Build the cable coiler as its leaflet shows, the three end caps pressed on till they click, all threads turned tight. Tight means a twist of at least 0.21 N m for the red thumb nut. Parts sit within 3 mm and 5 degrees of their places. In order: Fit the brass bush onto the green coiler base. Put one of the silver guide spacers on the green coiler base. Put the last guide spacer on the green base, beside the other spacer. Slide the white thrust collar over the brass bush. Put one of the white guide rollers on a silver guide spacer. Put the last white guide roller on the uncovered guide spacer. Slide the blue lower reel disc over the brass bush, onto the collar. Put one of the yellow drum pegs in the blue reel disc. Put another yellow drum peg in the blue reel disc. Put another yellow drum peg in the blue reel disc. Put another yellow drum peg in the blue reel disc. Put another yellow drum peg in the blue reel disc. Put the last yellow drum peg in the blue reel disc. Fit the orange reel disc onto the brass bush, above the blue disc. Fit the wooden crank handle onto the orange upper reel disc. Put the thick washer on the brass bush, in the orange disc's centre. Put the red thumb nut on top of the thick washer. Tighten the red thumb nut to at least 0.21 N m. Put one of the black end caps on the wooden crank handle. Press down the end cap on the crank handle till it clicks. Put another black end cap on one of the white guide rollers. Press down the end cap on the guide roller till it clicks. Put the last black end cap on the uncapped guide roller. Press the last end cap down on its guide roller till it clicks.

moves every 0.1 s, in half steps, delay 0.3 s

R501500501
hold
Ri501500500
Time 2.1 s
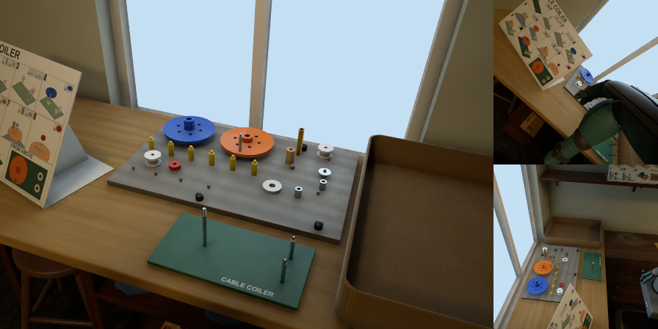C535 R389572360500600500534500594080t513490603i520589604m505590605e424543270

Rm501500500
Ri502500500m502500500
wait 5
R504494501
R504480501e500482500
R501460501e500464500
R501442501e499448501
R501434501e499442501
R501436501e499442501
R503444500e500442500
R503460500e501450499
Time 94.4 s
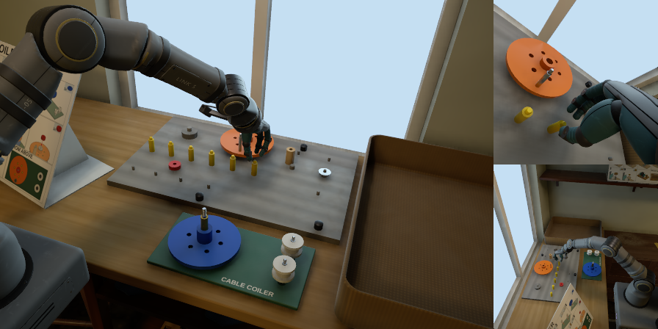C535 R511634457500600500565500576021t513523604i520557605m505556605e440551397

R501530499t500502500i500498500m500498500
R501536499t500505500i500496500m500496500
R501534499i500496500m500496500
R500522500t500504500i500496500m500496500
Rt500504500i500496500m500496500
Rt500504500i500496500m500496500
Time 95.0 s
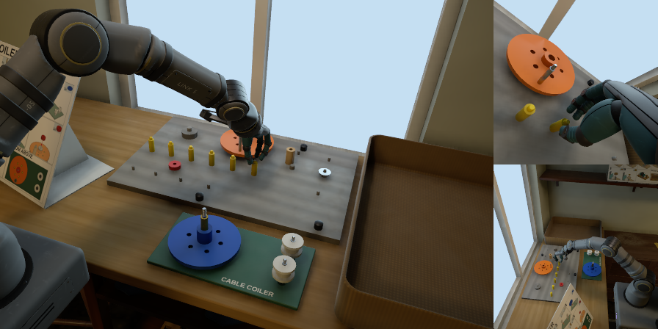C535 R512638457500600500565500576018t513524604i520555605m505554605e441552397

Rt500504500i500495500m500495500
Rt499500500i500498500m501500500
Rt500505498m500499499
Rt500508497i499498499m500498498
hold
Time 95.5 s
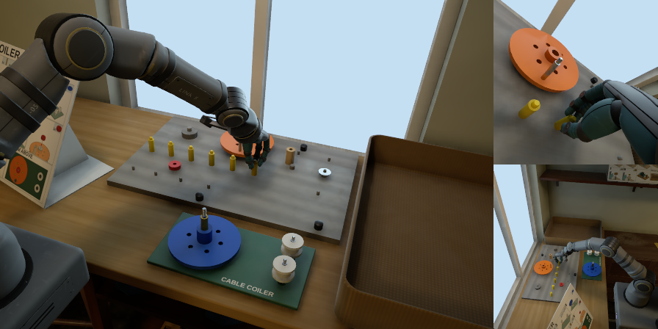C535 R512641457500600500565500576008t513528605i520550606m505549605e442553397

R500498500t501507498i499496498m500496498
R500484500e489496506
R500468497
R495452476m499496499
R490446449
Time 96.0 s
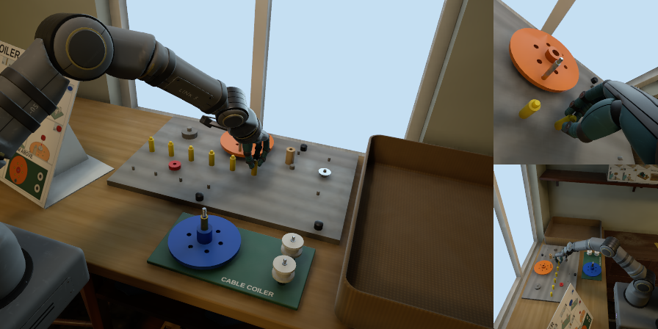C535 R512641457500600500565500576007t513530604i520550605m506550605e442553397

R483450414
R476458389
R472468370
R467478364
R464486358
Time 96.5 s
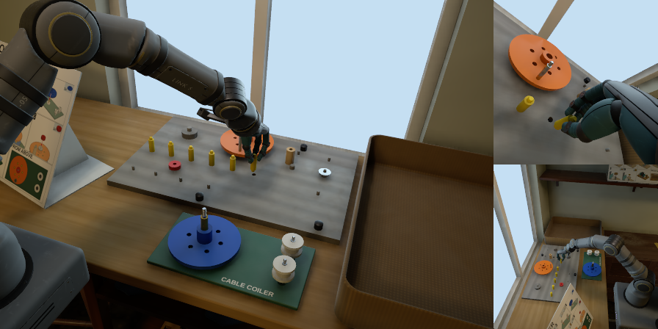C535 R511633451500600500565499576007t513529604i520549605m505549605e439546393

R463492359
R462500358
R459506361
R457514365
R458520376
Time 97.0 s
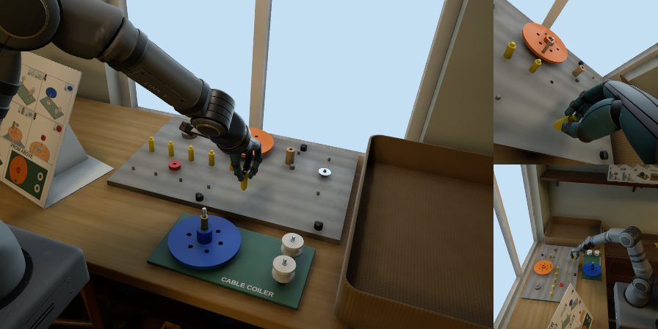C535 R504628425501600500565499576007t513529604i520549605m505549605e435533375

R464528402
R473530430500500500500
R485524461
hold
hold
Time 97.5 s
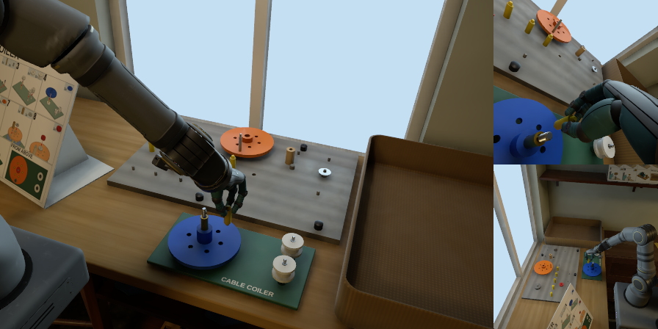C535 R497631400500600500565500576007t513529604i520549605m505549605e429528363

hold
hold
hold
R500504500499500499500
R497506500497500497500
R496508499
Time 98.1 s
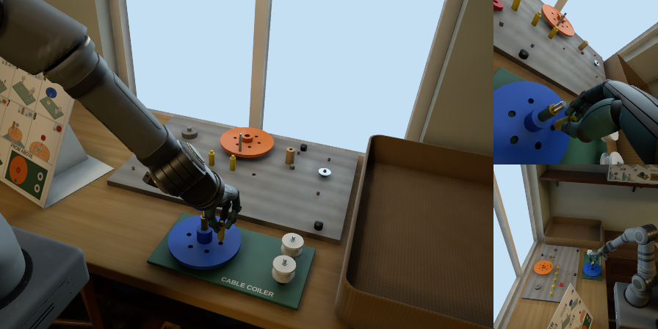C535 R494634395500600500565500576007t513529604i520549605m505549605e430528362

R497508500
R500510500
R501510501
R501510501
R500510500501500499500
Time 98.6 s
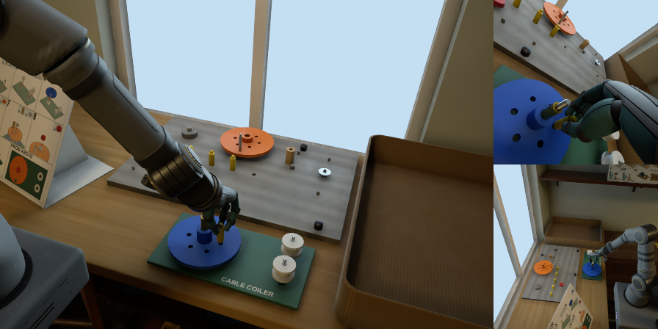C535 R494635394502600499565500576007t513529604i520549605m505549605e430528362

R500510500
R500508500
hold
hold
hold
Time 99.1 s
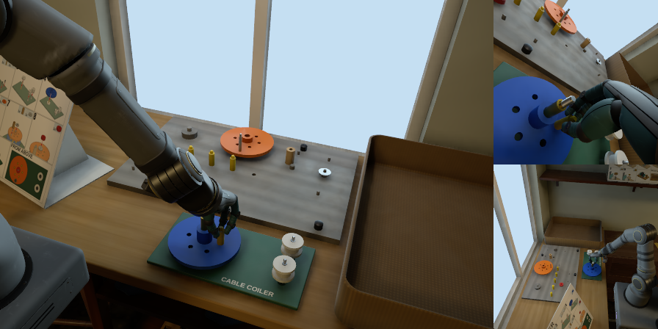C535 R494637394502600499565499576007t513529604i520549605m505549605e431529362

hold
Rt500503499i500498500m500498499
Rt500499500i500500501m500499500
Ri500501500m500501500
Rt500499500i500502499m500502500
Rt500498500i500503499m500503500
Rt500497500i500503500m500503500
Rt500496500i500503500m500504500
hold
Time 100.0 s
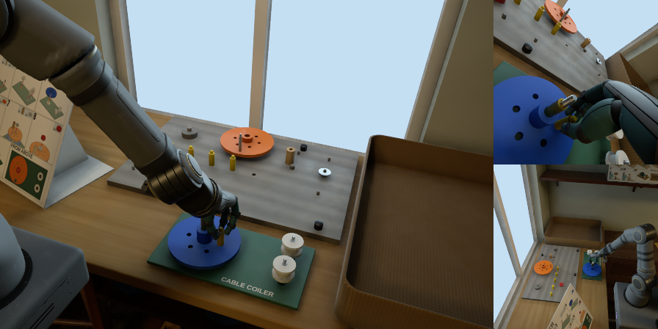C535 R494638394502600500565499576010t513528604i520551605m505550605e432529362

Ri500502500
Rm500501500
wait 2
R500482503
R500462503
R502442504
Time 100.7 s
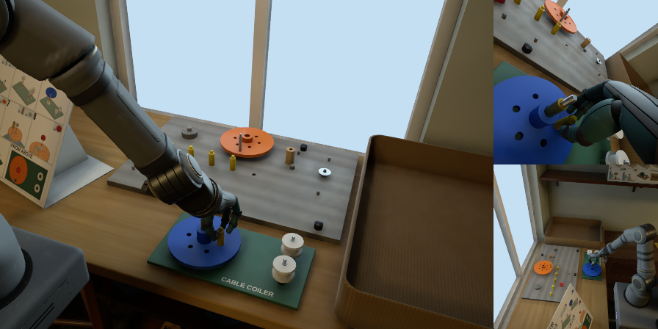C535 R494638394502600500565499576019t513524604i520555605m505555605e432529362

R503436511t500498500i500502500m501502500
R511442541499506501500
R519454573499512501500
R525470607499518501500
R528482627500526500500
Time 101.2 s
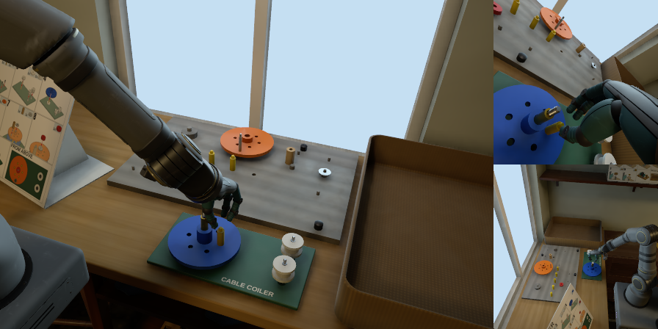C535 R494629395502600500565499576020t513523604i520556605m505556605e426527361

R524492640501530501500
R519498645501534501500
R512504650501534501500
R506510650500536500500
R502514648501538499500e447570654
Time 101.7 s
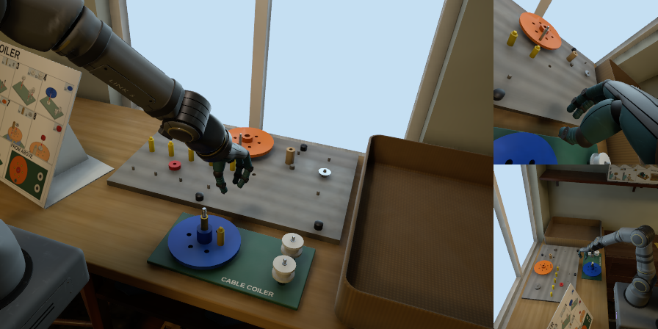C535 R499625416501600499575500566023t513522604i520557605m506557605e426528368

R496520646500538497500
R493526640501538496500
R492534630501534499500
R491540602501526499500
R493542571
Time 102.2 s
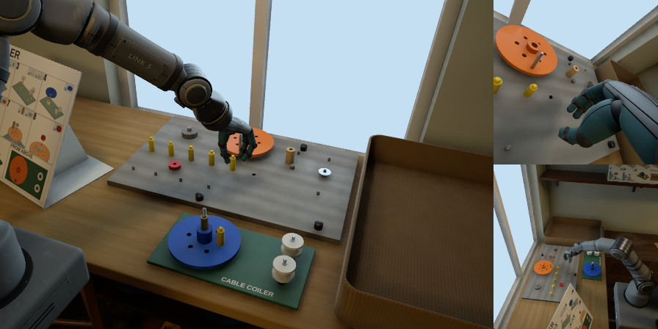C535 R500627444499600499589501547023t513522604i520557605m506557605e421538395

R497530538
hold
hold
hold
hold
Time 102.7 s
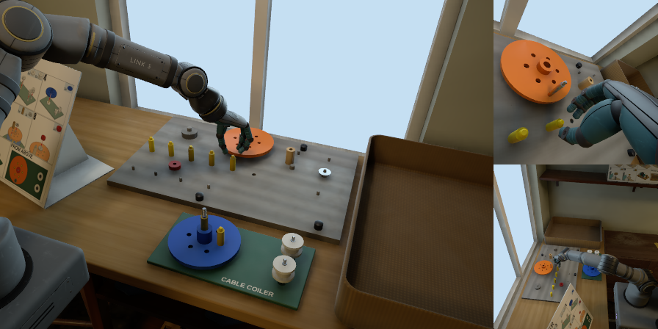C535 R499634461500600499594501534023t513522604i520557605m506557605e415555411

hold
hold
R501500499
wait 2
R501514499
R501528499t500503500i500499500m500497500
R501536499t500505500i500497500m500495500
R500532500t500505500
R500520500t500504500i500497500m500495500
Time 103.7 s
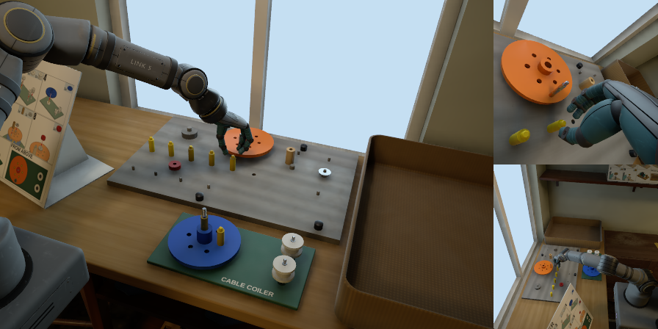C535 R499635462500600500594500534023t513522604i520557605m506557605e415556412

Rt500504500i500496500m500495500
Rt500504500m500495500
Rt500504500i500496500m500495500
Rt500499500i500496501m499500500
Ri500496500
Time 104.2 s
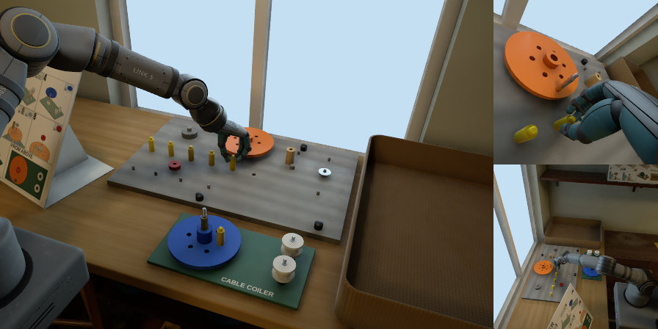C535 R499640461500600500594500534012t513527604i520553605m506550605e416558413

Rt500505499i499500500m499497499
Rt501509498i499500499m500495499
R501498499t501507498i499501499m500496499
R500484497t500505499i500498499
R501464490500502500500
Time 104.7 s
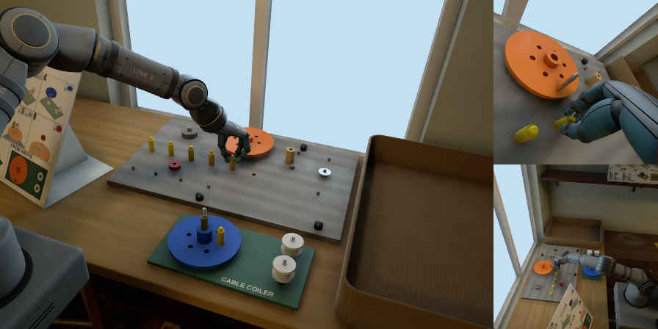C535 R499640461500600500594500534008t513528605i520550606m505548606e416558413

R498444465500512500500
R496434432500522500500
R492440395500534500500
R490452371500542500500t500506498m500496498
R490468355500548500500t500507498i499497499
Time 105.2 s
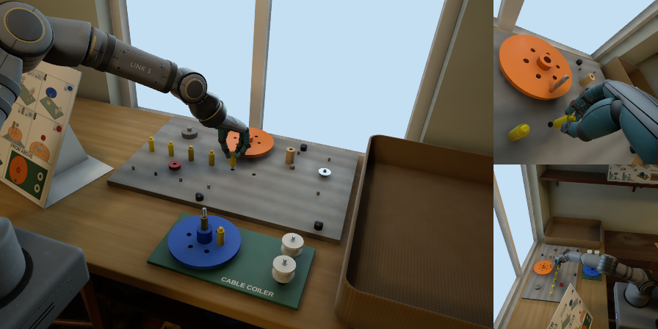C535 R499635459500600500595500531007t513529605i520551605m505548606e415556412

R487482346499550501500t500508498i499496499m500495498e446474479
R485494345499550501500
R482504345497548500500
R481514349497546500500
R483524359497542500500
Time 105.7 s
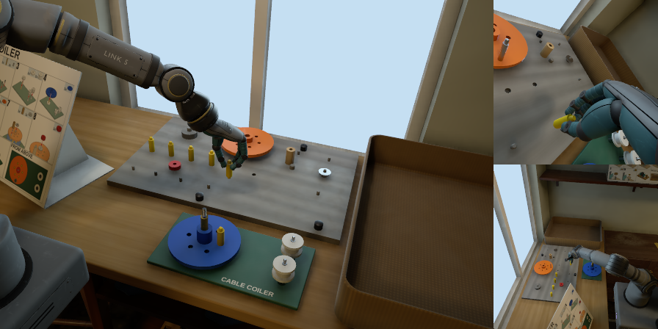C535 R497627433500600501600500503007t513530605i520550605m505547606e405547406

R486532387499532501500
R491536420
R495528453
R498516476499504499500t499506498i499497499m500496498
R500506492499502499500t499505498i500498499
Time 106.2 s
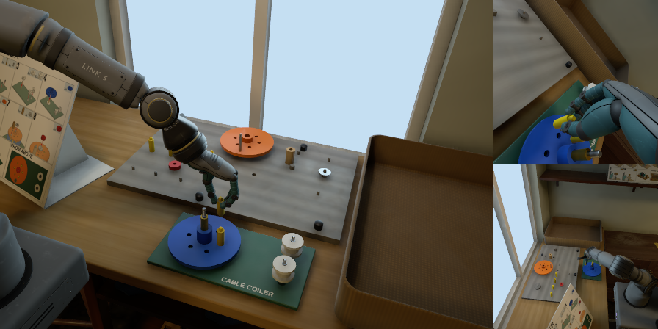C535 R493631407500600500597501476007t513529605i520550605m505547606e400545404

R500502497
hold
Rm500497499
hold
R501500501496500504500
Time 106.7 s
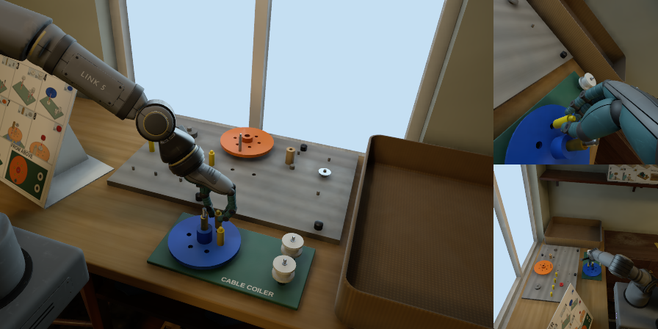C535 R493634402500600500596500474007t513529605i520550605m506547606e401545404

R503502503492500506500
R503506503
R503508503
R501510501
R501510501
